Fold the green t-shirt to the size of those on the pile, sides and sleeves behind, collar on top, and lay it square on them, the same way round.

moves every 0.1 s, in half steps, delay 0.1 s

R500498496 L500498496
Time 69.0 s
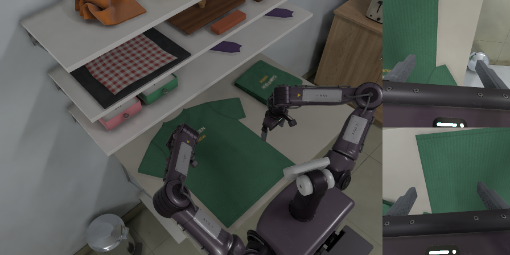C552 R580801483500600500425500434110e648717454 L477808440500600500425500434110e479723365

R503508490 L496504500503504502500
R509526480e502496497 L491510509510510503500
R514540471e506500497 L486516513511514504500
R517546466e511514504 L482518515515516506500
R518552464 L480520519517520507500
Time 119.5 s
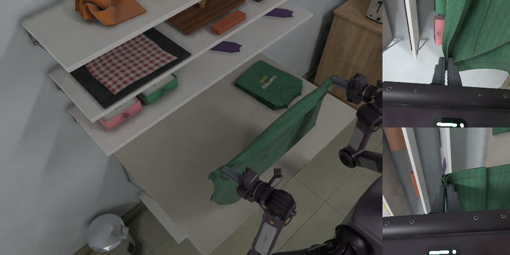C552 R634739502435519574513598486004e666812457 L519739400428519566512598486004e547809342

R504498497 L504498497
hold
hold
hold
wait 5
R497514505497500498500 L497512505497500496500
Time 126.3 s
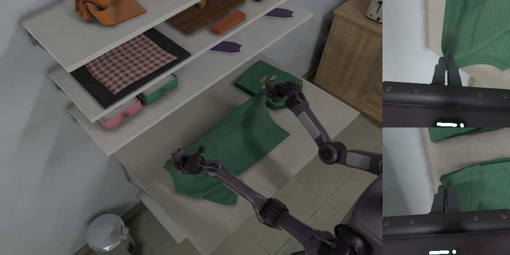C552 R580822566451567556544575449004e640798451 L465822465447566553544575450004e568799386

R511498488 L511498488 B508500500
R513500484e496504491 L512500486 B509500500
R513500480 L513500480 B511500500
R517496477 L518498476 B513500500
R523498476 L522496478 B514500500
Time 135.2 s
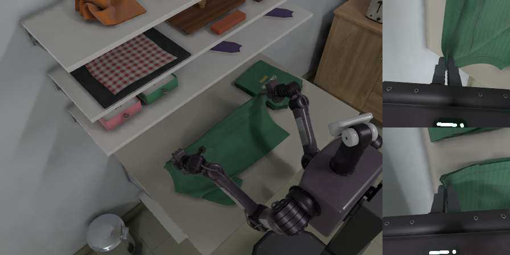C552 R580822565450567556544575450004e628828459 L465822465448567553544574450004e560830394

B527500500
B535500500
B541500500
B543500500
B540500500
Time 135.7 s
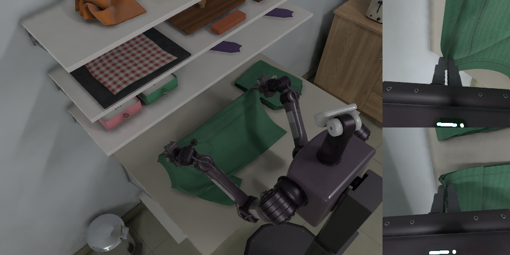C552 R570823577450567556544574450004e618828471 L454823477448567553544574449004e550829406

B535500500
B527500500
B517500500
B507500500
hold
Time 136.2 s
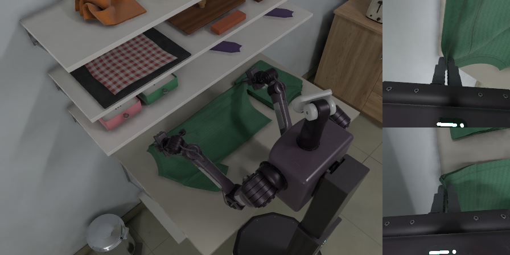C552 R558823590451567556544574449004e606828483 L443823490448567552544574449004e538830418

hold
hold
hold
hold
hold
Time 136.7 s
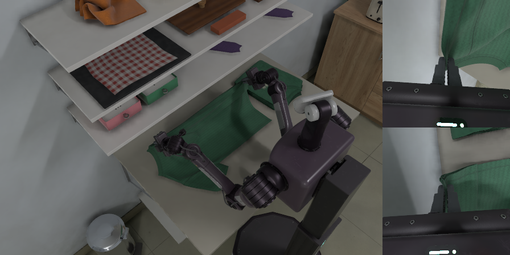C552 R558822590450567556544575450004e606828483 L443822489448567553544574449004e538830419

hold
hold
hold
hold
hold
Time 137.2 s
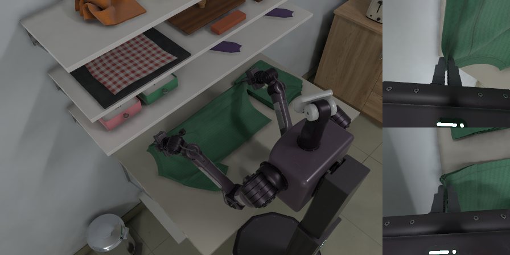C552 R558822590450567556544575450004e606828483 L443822489448567553544574450004e538830419

hold
hold
R499510502497500496500 L499510502498500499500
R494524506496500495500 L493524508496500495500
R491530511494500494500 L490530510494500494500
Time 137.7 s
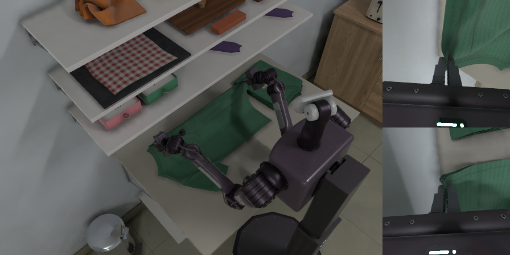C552 R558824591452568555545573449004e607828484 L443824490448568552545573449004e538830419

R491532511492500493500 L490532510494500494500
R491534511493500492500 L491536511492500493500
R491534509493500492500 L491536511493502492500
R490536510492500493500 L490536510491502491500
R491538511490502492500 L491538511491500491500
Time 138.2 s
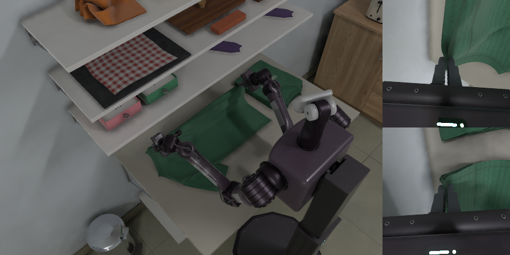C552 R554836595457575549550566443004e610828491 L439836494454576547550565443004e533827422

R490538510489500491500 L490538510490500492500
R490538510489500491500 L490538510489500491500
R490536510490500490500 L490536510490500490500
R491536511490500490500 L490536510490500490500
R491534511490500490500 L490536510490500490500
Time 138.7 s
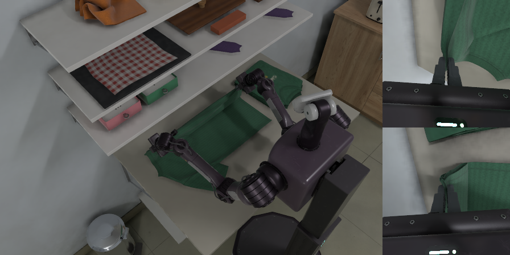C552 R551847599464584541555555437004e611825498 L436847498461584539555555437004e527824425

R491534509489500491500 L492534510488500489500
R491534509487500490500 L493534508488500489500
R491532509488500489500 L492532507489500491500
R493528508490500490500 L492530507489500491500
R494526506490500490500 L493528508488500489500
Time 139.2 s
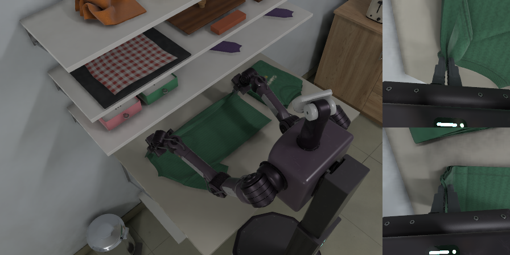C552 R549856601472590532560543432004e609820505 L433856501469590530559543432004e521819428

R494524506490500490500 L494524506490500490500
R494524506489500491500 L495522504489500491500
R494522503489500491500 L497522505489500491500
R495518502490500492500 L497520505491500491500
R496514503490500492500 L496516503493500492500
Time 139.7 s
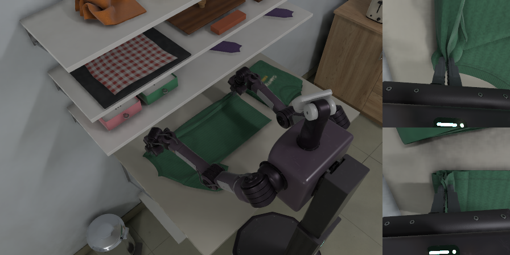C552 R546863604480595522563530428004e606812513 L431863503478595520563530428004e513811433

R499512502492500493500 L498512499492500493500
L501506498
R502500497499500497500 L502500497
hold
R503498495500500500500
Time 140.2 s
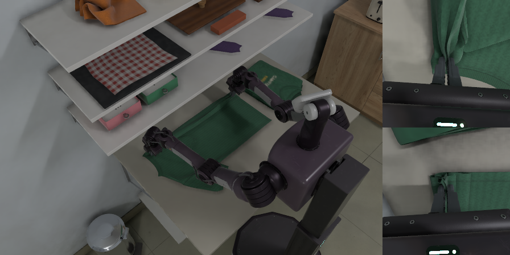C552 R546866605484597518564524427004e603806518 L430866504481597516564525427004e509804436

hold
hold
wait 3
L505496496
hold
hold
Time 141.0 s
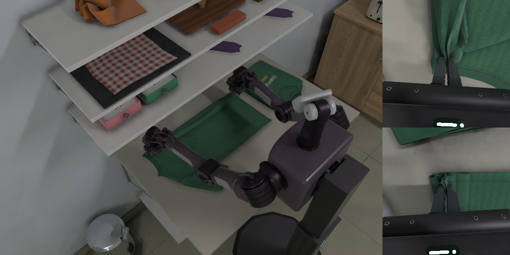C552 R546866604484597518564524427004e604806518 L431866504481597516564525427004e509805436

hold
B503500500
B510500500
B520500500
L498502499498500499500 B529500501
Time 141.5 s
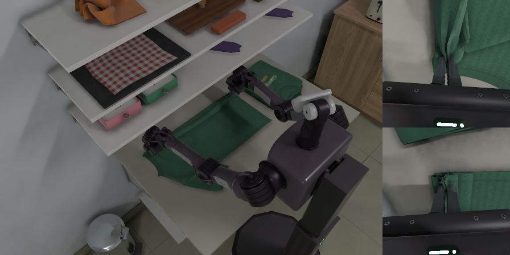C552 R544865606484597519564525427004e602806519 L429865506481597516564525427004e508805437

B534500501
L500502500 B533500500
B528500500
B520500500
B509500500
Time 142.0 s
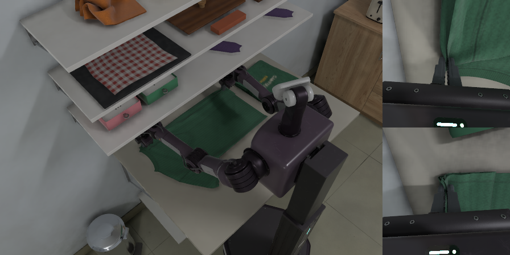C552 R532866620484597518564524427004e591806531 L417866519482597515564524427004e497804450

hold
hold
hold
hold
hold
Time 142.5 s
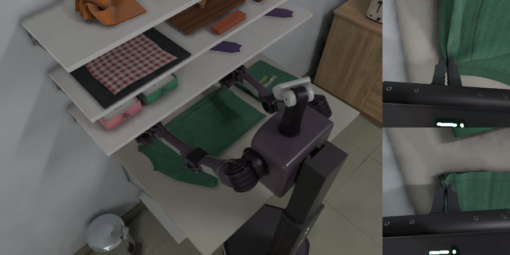C552 R532866620484597519564525427004e590806533 L417866519481597516564524427004e495805451

hold
L503496495
hold
hold
R502498497
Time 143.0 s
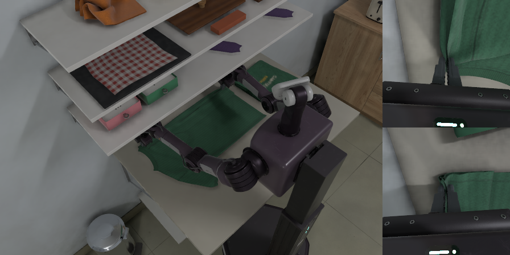C552 R532866620484597518564524427004e589806533 L417866519481597516564524427004e495804451

hold
R502496497500500500510 L502498497500500500510
R502496497500500500509 L502496497500500500509
hold
hold
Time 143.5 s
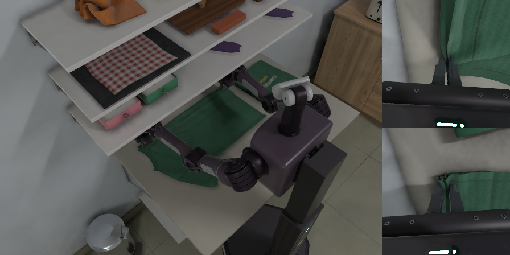C552 R532866620484597518564524427014e589806533 L416866519481597516564524427004e495804452

R502498497500500500497
R502498497500500500493
L505498496
R503496495500500500508
hold
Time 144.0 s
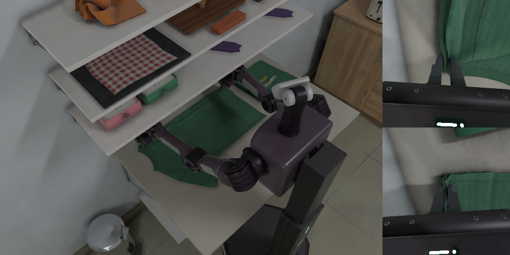C552 R532866620484597518564524427005e589806533 L417866519482597516564524427013e495804451

hold
hold
hold
hold
hold
hold
L502498497
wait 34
R502498497502500501510 L502498497500500500511
R499498497
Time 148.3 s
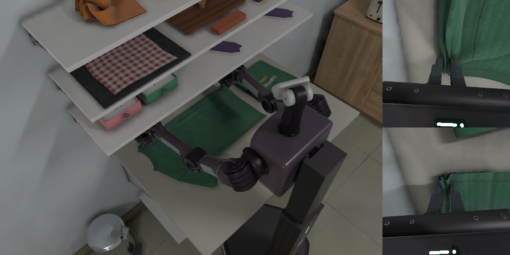C552 R532866620484597518564524427013e589806533 L417866519482597516564524427013e495804452

R498496499500500500517 L501496498500500500517
R496494503 L497496501
R495496504 L495496504
R495494504 L494494506
R496494503 L495494504
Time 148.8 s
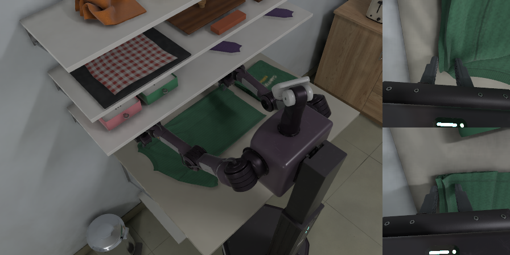C552 R531866621484597518564524427030e589804535 L416866520482597515564524427030e494802453

R496494503 L498494503
R497494501 L499494502502500501500
R495492504505500503500 L496494503505500503500
R494492506508500507500 L494492506510500508500
R493490505509500509500 L493490508510502510500
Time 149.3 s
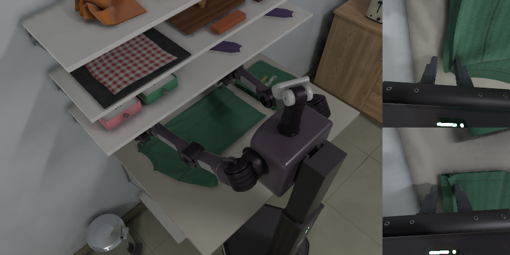C552 R529865624483596521563527428030e588801536 L413865523480596518564527428030e493799454

R492486507510500510500 L493488508510502510500
R493482505510500508500 L494480506510500508500
R495476502508500507504 L499476502506500506504
R500468496 L503468495504500505500
R509464489502500501511 L509464489502500501511
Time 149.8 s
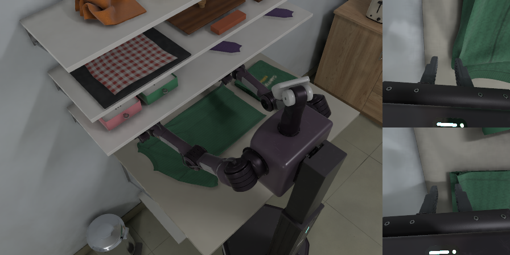C552 R526861626476593528561537430030e589804534 L411861525473593525561536430030e495803453

R517462482500500500500 L515464481
R523468471497500498506 L523468471497500498515
R529474464497500496500 L529476464495500497500
R533482461497500496500 L530482462497500496500
R522492473497500498500 L522490473
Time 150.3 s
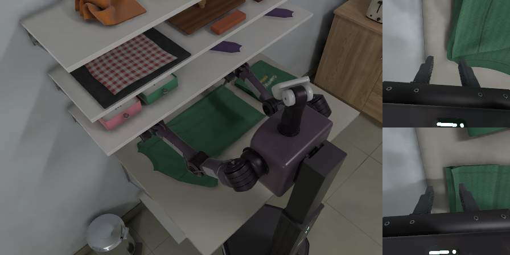C552 R532852620477593527561536430045e592814527 L417852519474594524561535429045e500813447

L509496489
hold
hold
hold
hold
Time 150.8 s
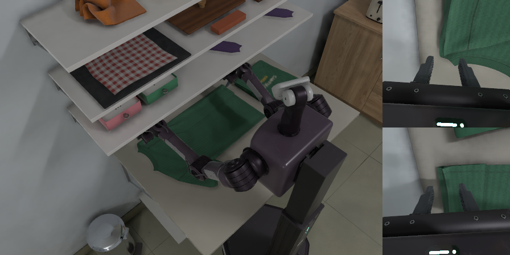C552 R534852618478594526562534429045e592814527 L419852517475594524561535429045e501813446

R501496494
R499494493
R501496494
R502498497
hold
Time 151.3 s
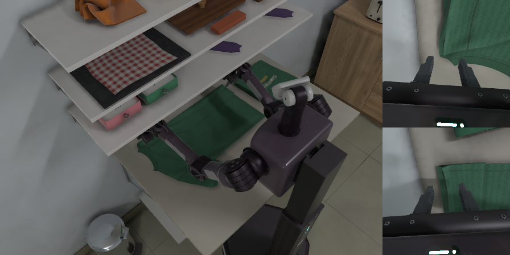C552 R534851617478594526562534429045e592814526 L419851517475594524561535429045e501813446

hold
B498500500
B490500500
B477500500
B463500500
B451500500
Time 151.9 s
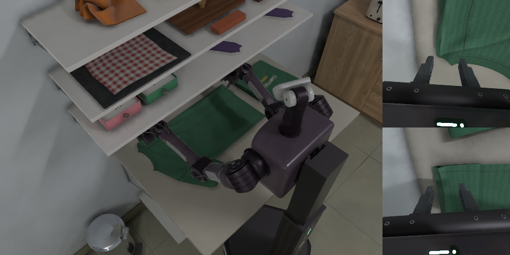C552 R536852615478594525562534429045e596815523 L421852514475594524562534429045e504814443

B444500500
B442500500
B444500501
B449500501
B458500500
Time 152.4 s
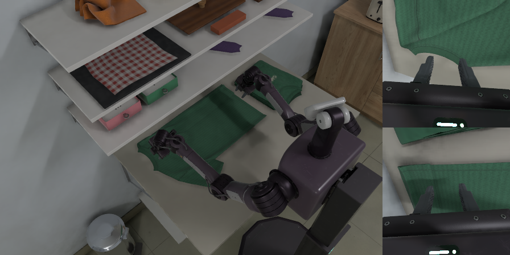C552 R557851591477594526562534429045e616814500 L442851490475594524561535429045e524813420

B470500500
B485500500
hold
hold
hold
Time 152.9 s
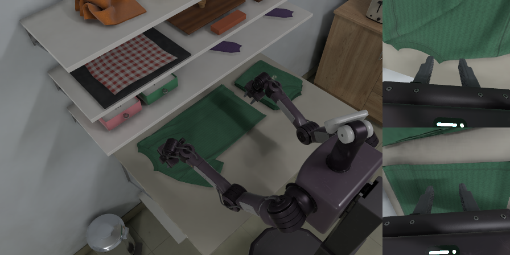C552 R566851580477594526562534429045e625814491 L451851480475594524561535429045e533813410

hold
hold
hold
hold
hold
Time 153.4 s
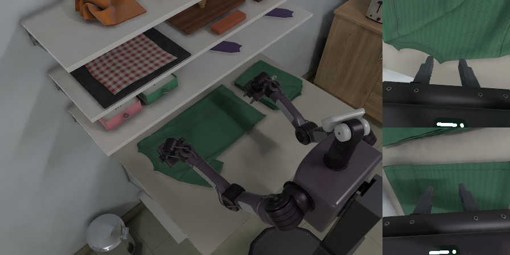C552 R566851581477594526562534429045e625814490 L451851480475594524561535429045e533814410

hold
hold
R509496489497500498500 L525498496499500497500
R514498483496500495500 L549498495496500495500
R517500482494500494500 L563498494494500494500
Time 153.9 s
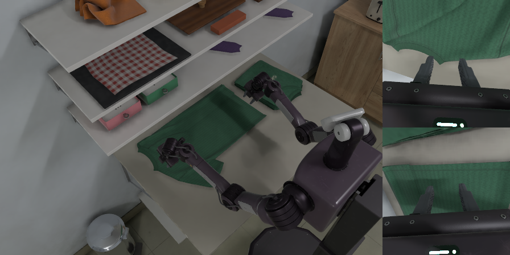C552 R567851580479595524562532429045e625815490 L455852480476594523562533429045e535815409

R520502481492500493500 L567500491494500494500
R519502478490500492500 L570502489493500492500
R520504477490500492500 L574502486491500491500
R520504477490500492500 L576502483491500491500
R520504477490500490500 L578502479491500491500
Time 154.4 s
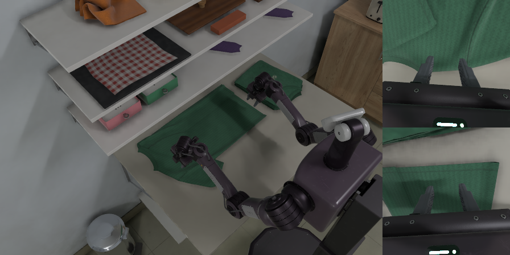C552 R571852575484597518564524427045e625816489 L472852478482597518564525427045e538821404

R520504477490500490500 L576504474492500489500
R519506478490500492500 L573504472492500489500
R516506479490500492500 L571506471491500491500
R516508479490500492500 L568510469490500490500
R515510481490500492500 L562514466488500489500
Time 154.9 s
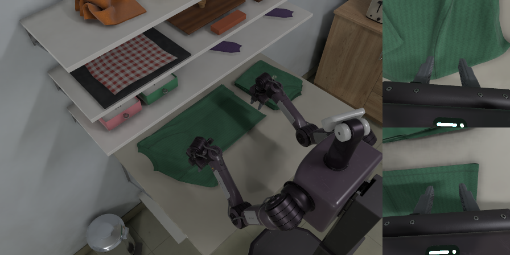C552 R577854570493599508565511425045e625816489 L493853472490599510565514426045e541826395

R512512482491500491500 L556516465490500490500
R510512485493500492500 L550516468491500491500
R510512487494500494500 L541516472490500492500
R507506492 L523508483
L508502493
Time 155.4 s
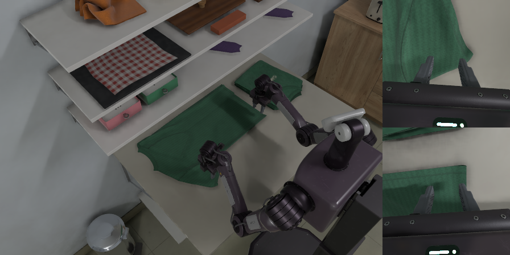C552 R580858566500600500566500425045e626816489 L508858464499600500566501425045e543830387

R501498498
hold
hold
hold
L498498499
R499500497
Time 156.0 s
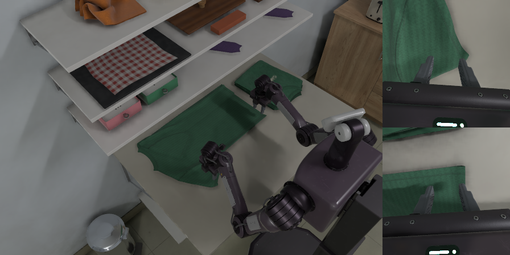C552 R580858566500600500566500425045e626816489 L508858463500600500566500425045e543830387

hold
hold
hold
R505504496500500500496 L500506496
R508514493500500500492 L499514493
R511520492 L500520491
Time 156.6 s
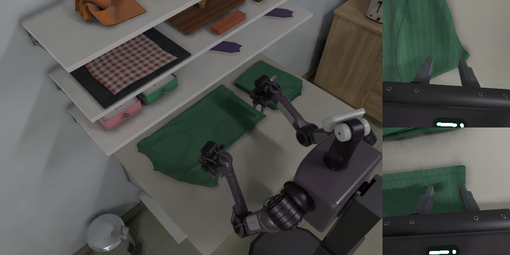C552 R580859566500600500566500425045e626816489 L508859463500600500566500425045e543830387

R511520492502500501490 L502522492
R510520494 L502522492
R509520491 L500522491502502501500
R509518491 L500520491
R507514492 L500516491
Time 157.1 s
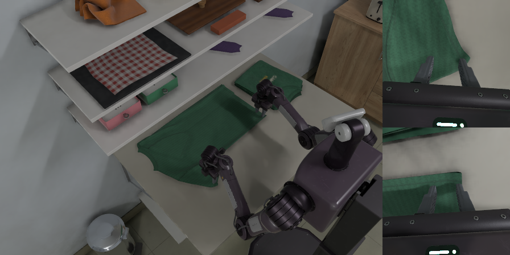C552 R583865564500600501566501425035e628819486 L508865462500600500565501424045e547831385

R505508496
hold
hold
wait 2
R500500496 L499500497
R499502497 L499502497
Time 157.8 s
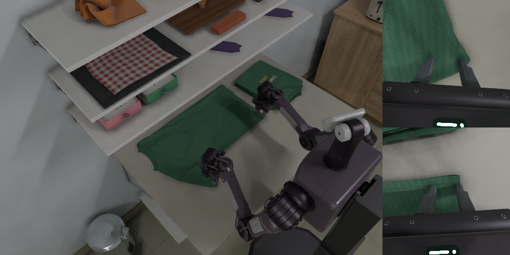C552 R584868564500600501566501425035e629820486 L508867461499600501565501424045e548832384

R501504498 L501502498
R501504498 L501502498
R502504497 L501502498
R501504498 L501504498
R501504498
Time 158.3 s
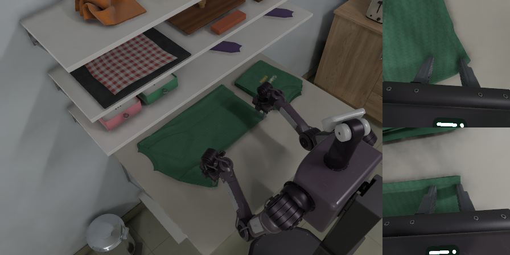C552 R584869564500600501566501425035e629820485 L508868461499600501565501424045e548832384

R499504497 L501502498
L501502498
R501504498
R501504498500500500494 L501502498500500500493
hold
L501504498
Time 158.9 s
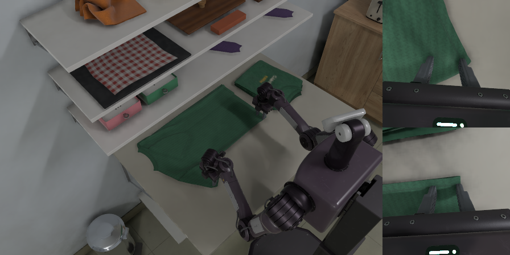C552 R584870564500600501566501425035e630820486 L508869461499600501565501424045e549832384

hold
hold
R500506496
R500506496500500500496 L499504497500500500494
hold
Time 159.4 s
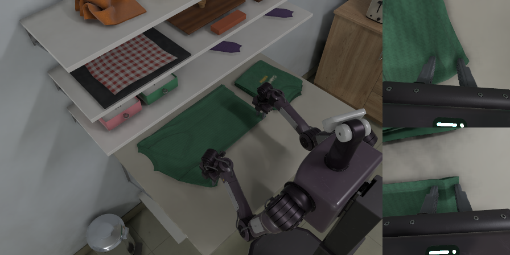C552 R584870564500600501566501425025e630820486 L508869461499600501565501424033e549832385

hold
R502504497
R502504497500500500495 L501504498500500500495
hold
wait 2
R499504497498500499496 L501504498500500500494
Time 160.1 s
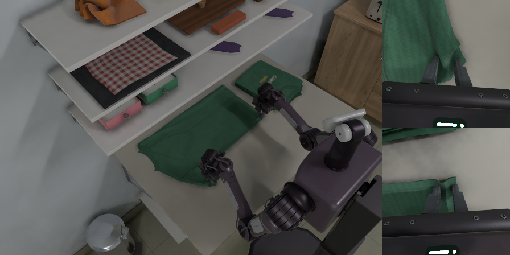C552 R584870564499600501566501425021e630820485 L508869461500600501565501424028e549832385

hold
hold
hold
R502506497500500500495 L499504497500500500493
hold
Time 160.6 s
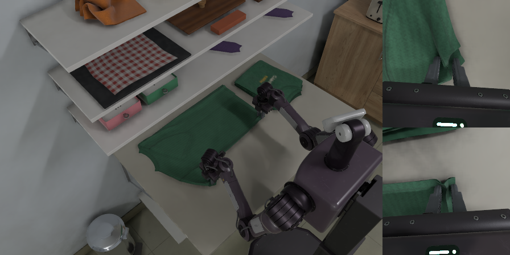C552 R584870564500600501566501425017e629820486 L508869461500600501565501424022e549832385

hold
R500504496
R500504496500500500497 L501504498500498500495
R502504497500500500497
R502506497
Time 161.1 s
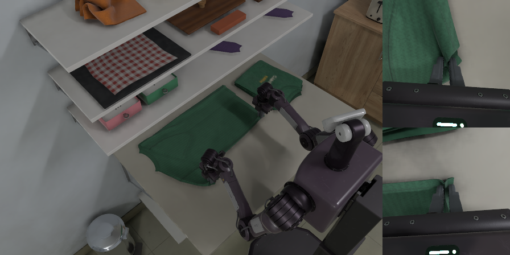C552 R584870564499600501566501425008e629820486 L508869461500600501566501425010e549832385

hold
R502504497498500499497 L499504497500500500497
hold
R502506497500500500503 L501502498
hold
R502504497500500500495 L500504496500500500495
